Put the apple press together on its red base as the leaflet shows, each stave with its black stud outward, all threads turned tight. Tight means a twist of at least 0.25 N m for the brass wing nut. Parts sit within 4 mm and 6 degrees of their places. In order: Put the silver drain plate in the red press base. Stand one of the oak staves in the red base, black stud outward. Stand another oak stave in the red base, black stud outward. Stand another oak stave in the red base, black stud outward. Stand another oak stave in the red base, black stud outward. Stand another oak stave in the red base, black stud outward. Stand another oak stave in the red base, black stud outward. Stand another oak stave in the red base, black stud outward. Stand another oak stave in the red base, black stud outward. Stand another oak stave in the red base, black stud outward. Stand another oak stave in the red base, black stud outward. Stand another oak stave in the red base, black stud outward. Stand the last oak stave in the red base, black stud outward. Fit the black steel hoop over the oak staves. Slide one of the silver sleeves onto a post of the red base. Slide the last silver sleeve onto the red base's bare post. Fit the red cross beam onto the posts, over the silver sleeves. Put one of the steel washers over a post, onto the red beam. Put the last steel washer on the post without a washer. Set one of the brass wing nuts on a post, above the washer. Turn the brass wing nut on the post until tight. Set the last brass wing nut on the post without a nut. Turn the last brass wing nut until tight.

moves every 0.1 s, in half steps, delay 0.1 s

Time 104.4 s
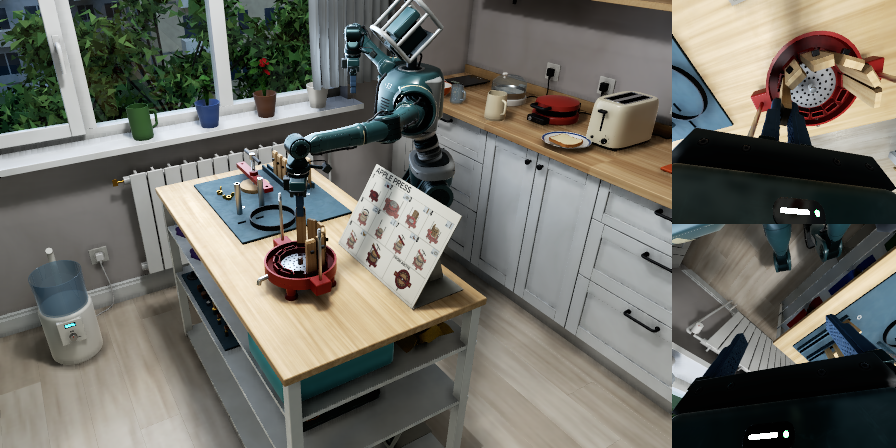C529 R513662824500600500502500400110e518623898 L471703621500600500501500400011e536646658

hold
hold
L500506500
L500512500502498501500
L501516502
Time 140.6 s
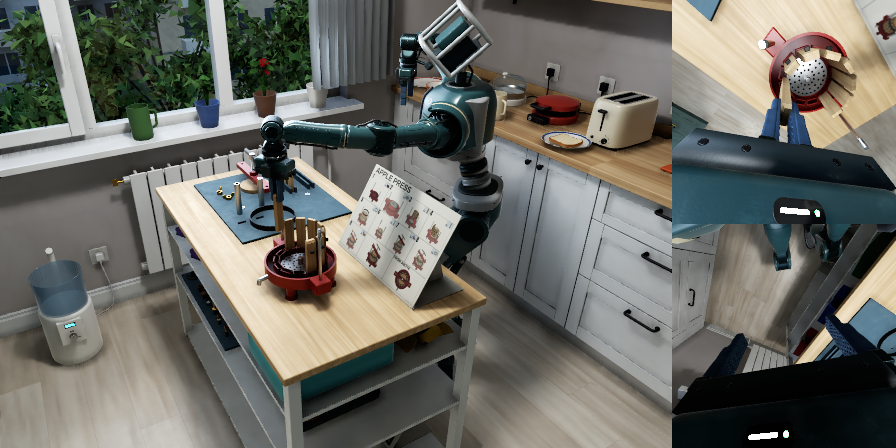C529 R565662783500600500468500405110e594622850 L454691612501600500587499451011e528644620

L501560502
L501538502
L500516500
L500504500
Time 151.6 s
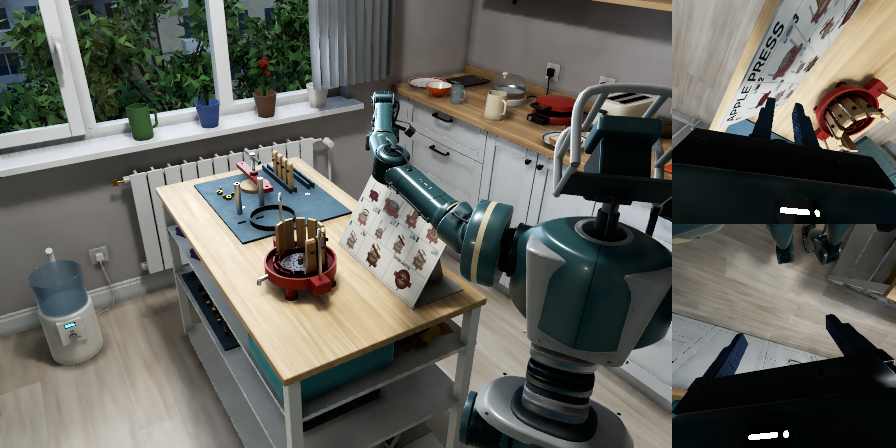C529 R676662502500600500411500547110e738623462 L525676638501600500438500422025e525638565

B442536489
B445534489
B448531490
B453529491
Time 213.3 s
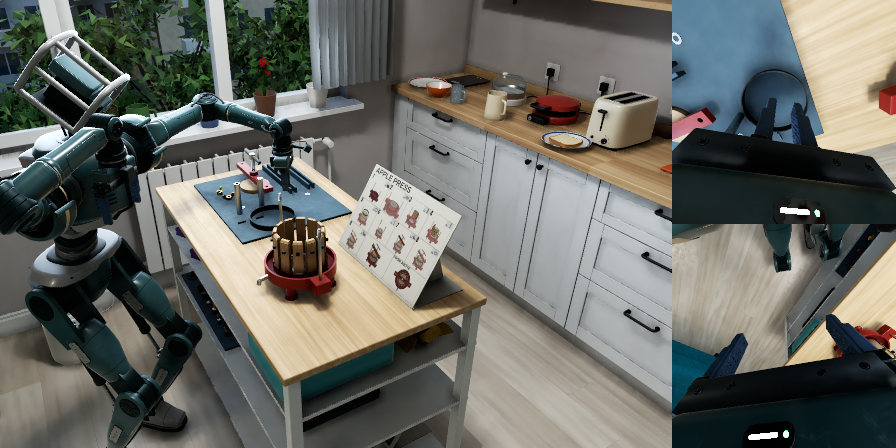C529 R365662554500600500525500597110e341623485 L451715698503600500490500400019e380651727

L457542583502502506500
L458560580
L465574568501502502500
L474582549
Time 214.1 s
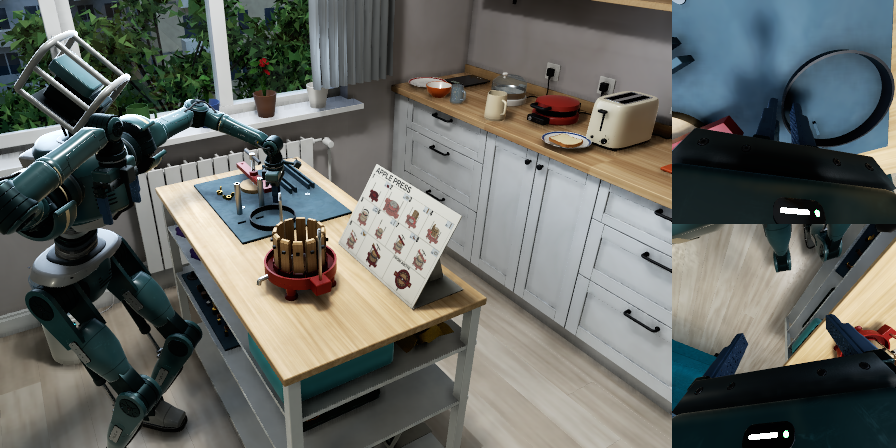C529 R366662554500600500525500597110e341623485 L440739718500600501488501401019e371658731

hold
L500500500
hold
L499502498
L501512498
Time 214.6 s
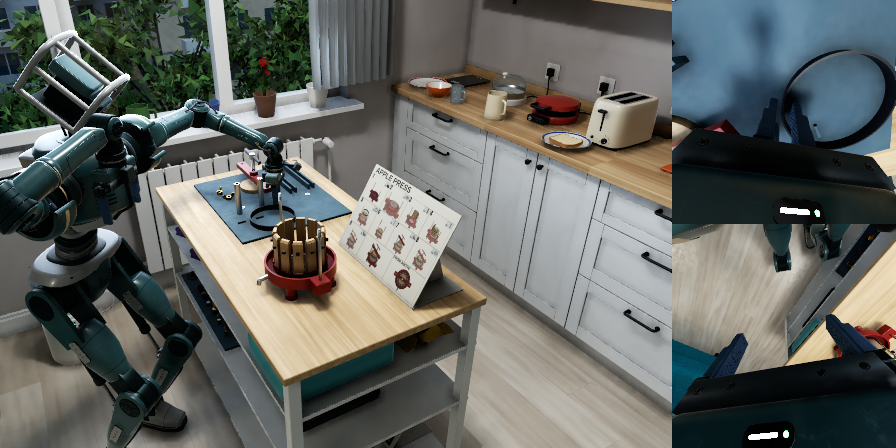C529 R365662554500600500525500597110e341623485 L440740718500600500488500401019e371658731

L501522498500498500500
L502526499
L500524500
L500514500
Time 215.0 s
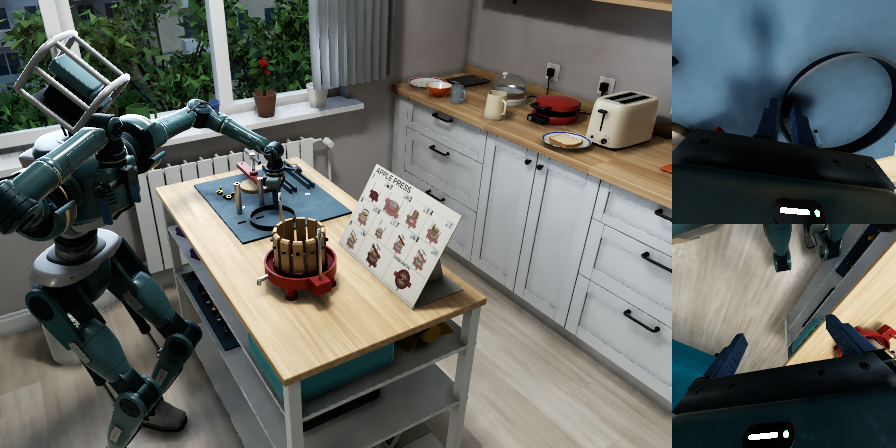C529 R365662554500600500525500597110e341623485 L440745718500600500489500401019e374658730

hold
hold
L500500500500500500481
hold
hold
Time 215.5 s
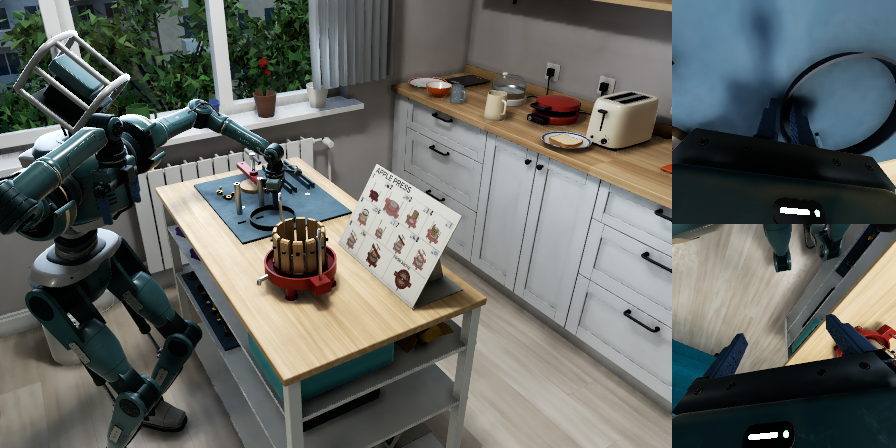C529 R365662554500600500525500597110e341623485 L440746718500600500489500401010e374658730

hold
hold
hold
L500482500
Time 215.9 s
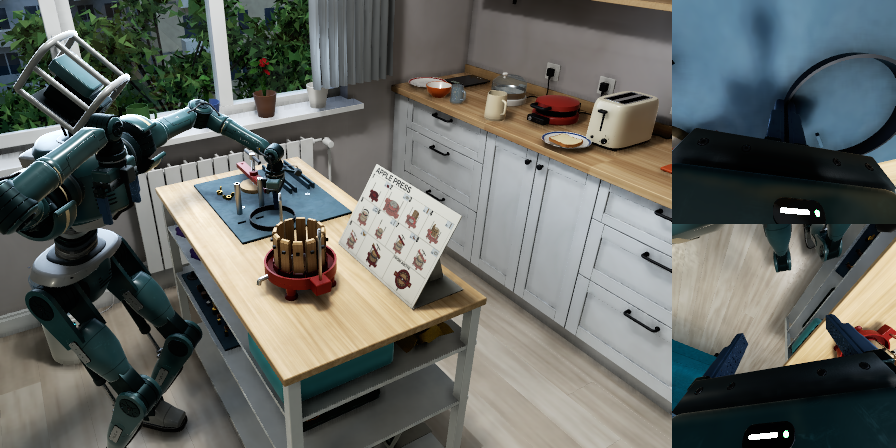C529 R365662555500600500525500597110e341623485 L440746718500600500489500401002e374658730

L500458500
L503424497
L502400493
L505386488500500500500
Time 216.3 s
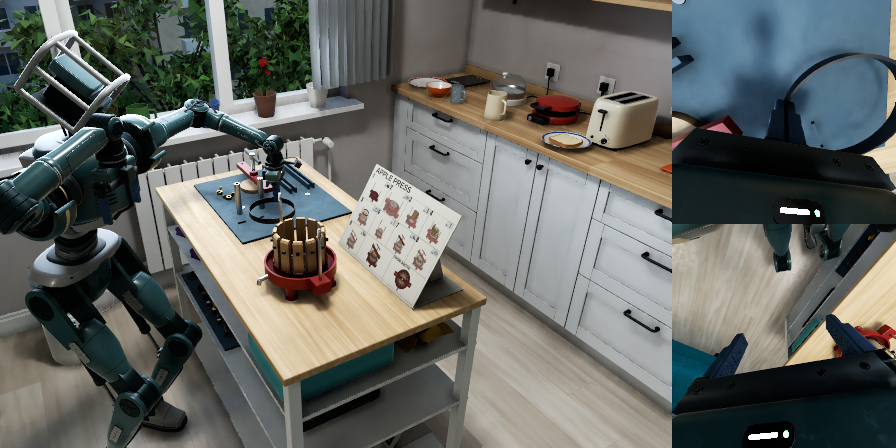C529 R366662555500600500525500597110e341623485 L440732718500600500489500401002e369657732

L507388481
L511388472
L513392463
L516398452
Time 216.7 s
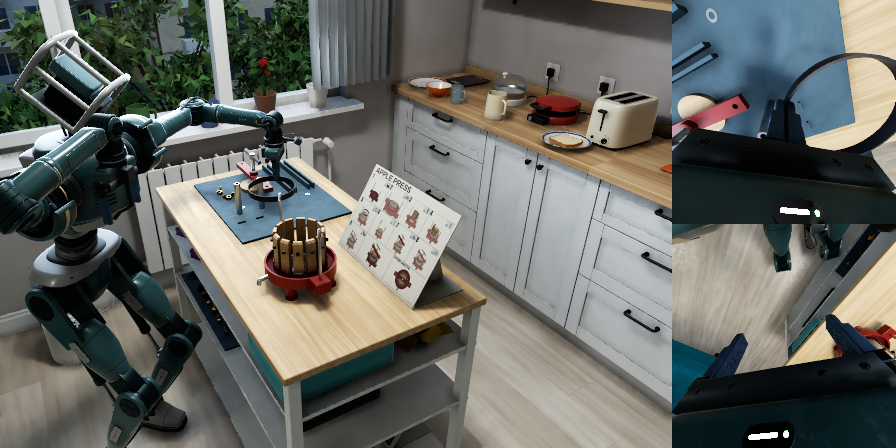C529 R366662555500600500525500597110e341623485 L442708712500600500489500401002e370656731

L519408441
L526418428
L529430417
L532444408e556460464
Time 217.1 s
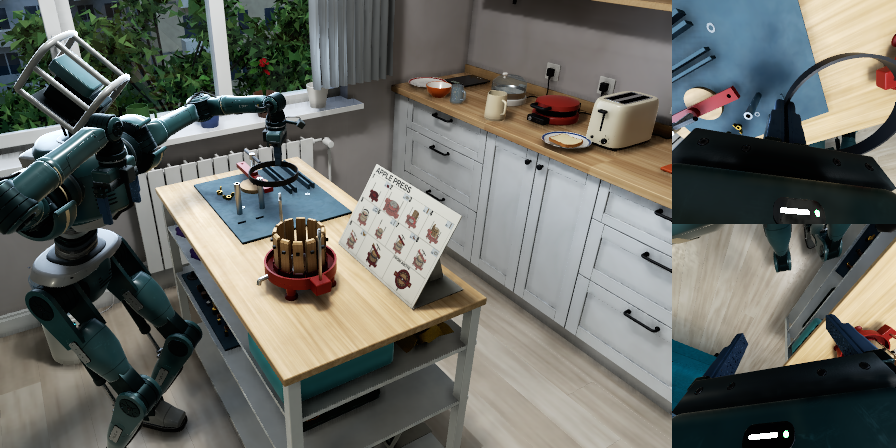C529 R366662555500600500525500597110e341623485 L448691698500600500489500401002e380650726

L535456401e558458457
L535462401e559460450
L534464399e557464445
L536462399499502498500
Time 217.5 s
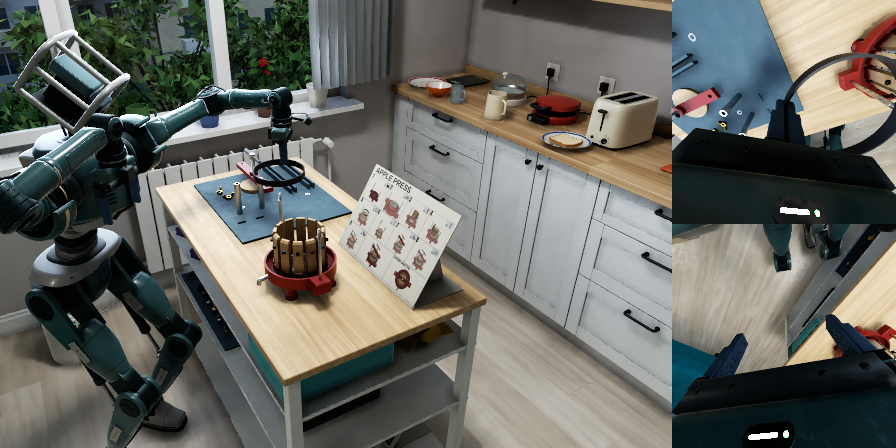C529 R366663555500600500525500597110e341623485 L455682676500600500489500401002e393641716

L536462399
L534464399
L534466399
L535472397
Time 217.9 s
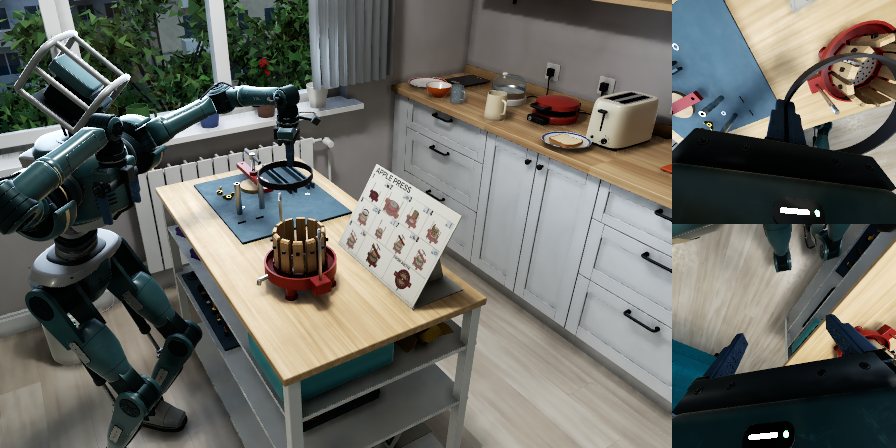C529 R366662555500600500525500597110e341623485 L463674655500600501488501401002e405634699

L537484396
L536510399
L530538408
L524570429e524522445
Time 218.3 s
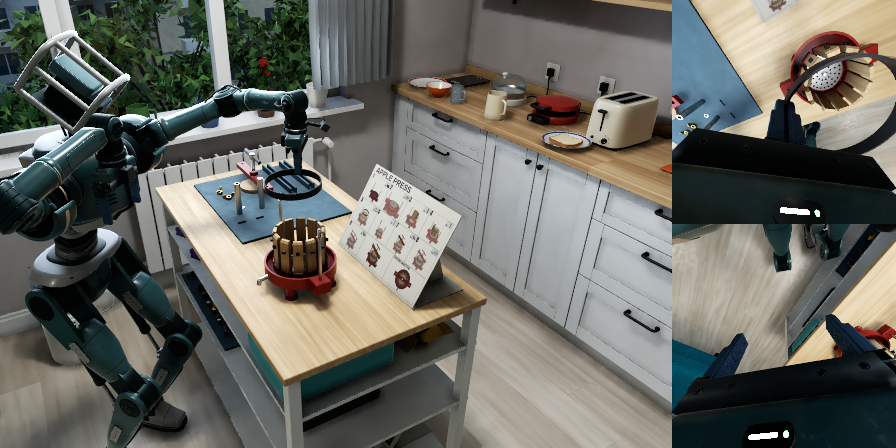C529 R366663554500600500525500597110e341623485 L470676634500600501488501401002e414634680

L518590451e518534468
L510594476e512538490
L504582493e507536504
L499558498e503526510
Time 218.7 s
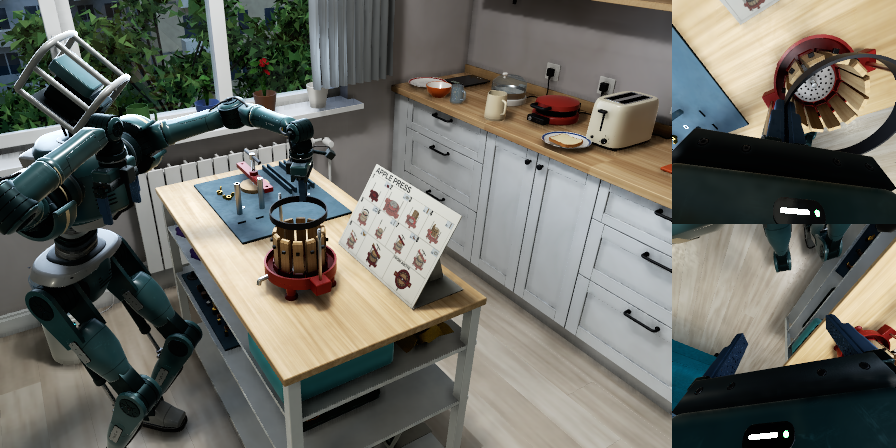C529 R366662554500600500525500597110e341622485 L473695627501600501488501401002e417641676

L498536499496502501500e500516508
L500514500
L501504502498500501500
hold
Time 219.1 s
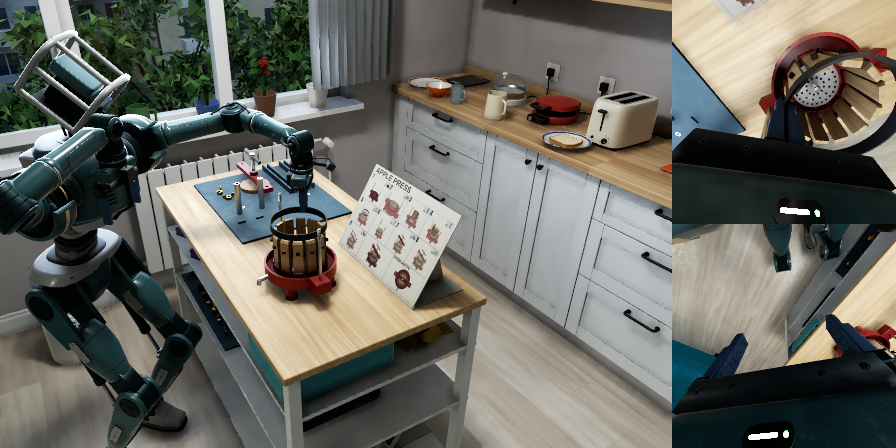C529 R366662554500600500525500597110e341623485 L473700627501600500488500401002e417643676

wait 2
L500506500496500501500
L498512501
L498514501496498499500
L500514500
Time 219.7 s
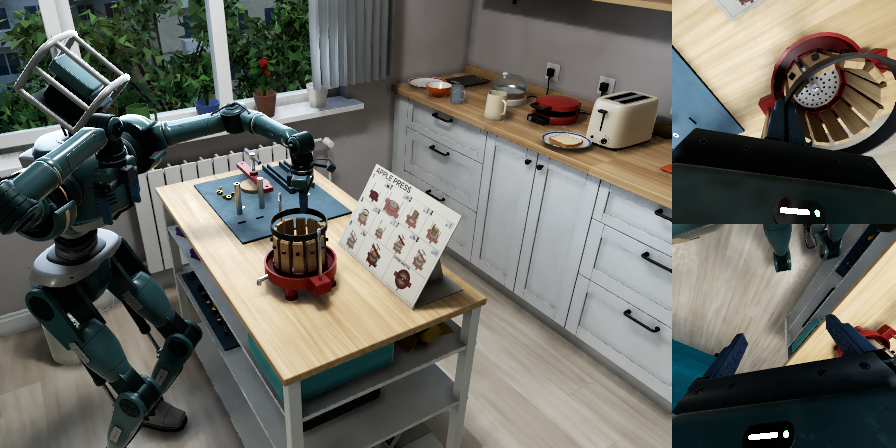C529 R366662555500600500525500597110e341623485 L473702627500600499488499401002e417644678

L500512500
L500510500
hold
hold
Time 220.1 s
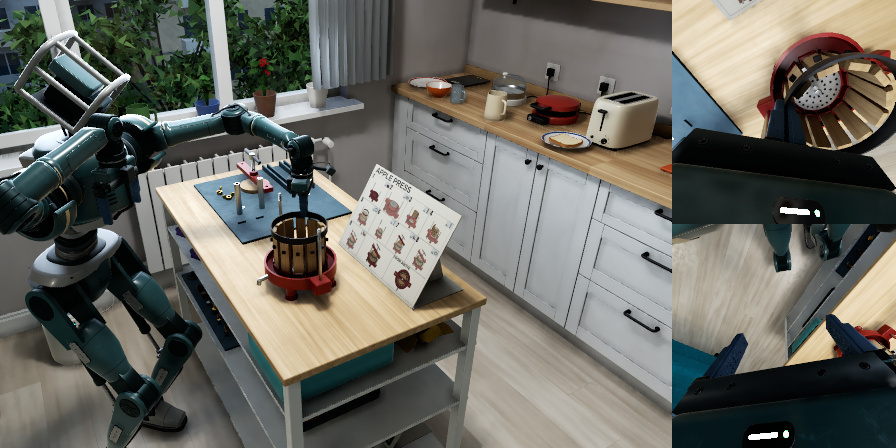C529 R366663554500600500525500597110e341623485 L473704627501600498489498401002e417645678

hold
L500500500500500500514
hold
hold
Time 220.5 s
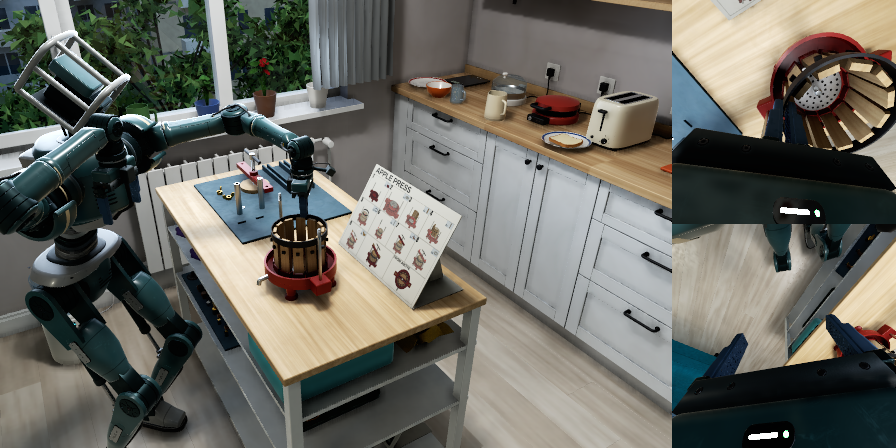C529 R365662554500600500525500597110e341623485 L473704627501600499489499401015e417645678

L500500500
hold
hold
L496484507
L489470522
